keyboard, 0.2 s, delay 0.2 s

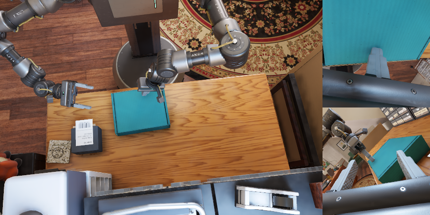R -341 1020 356, 97 -4 -23, -18 50 -85, 78. L -107 1079 396, -37 93 -6, -92 -38 -14, 0. Base. Camera 1160, -3 96 29, 100 3 0

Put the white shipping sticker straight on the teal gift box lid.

R> a11 f2 s6 i5 e4 l3 x6
